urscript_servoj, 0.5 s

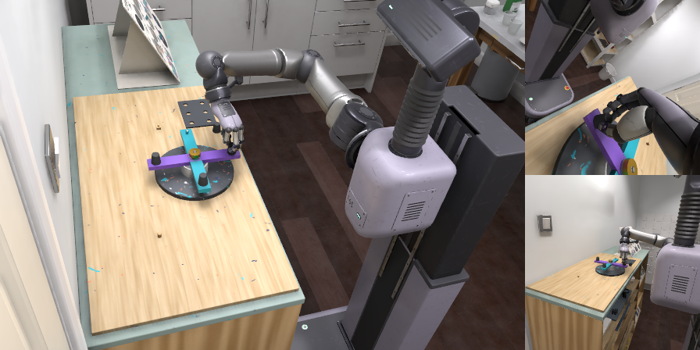R joints 108 93 84 109 -47 -97 -83, 330 -290 91, 1 6 -100, -26 96 5, 12, tips 12 28 104, 21 53 105, 4 52 106, -8 36 47. Torso joints 720. Base. Camera 620 656 898, -28 -69 -67, -95 30 9
servoj([1.8812, 1.6303, 1.4672, 1.9047, -0.8206, -1.6943, -1.4490])
rq_move(218)
set_thumb([0.012, 0.028, 0.104])
set_index([0.021, 0.053, 0.105])
set_middle([0.004, 0.052, 0.106])
set_ring([-0.008, 0.036, 0.047])
set_torso([0.720])
set_base([0.000, 0.000, 0.0000])

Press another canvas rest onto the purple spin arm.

servoj([1.8845, 1.6273, 1.4693, 1.9015, -0.8192, -1.6984, -1.4456])
rq_move(254)
set_thumb([0.015, 0.049, 0.095])
set_index([0.018, 0.041, 0.101])
set_middle([0.004, 0.041, 0.101])
set_ring([-0.008, 0.036, 0.046])
set_base([0.000, 0.000, -0.0001])
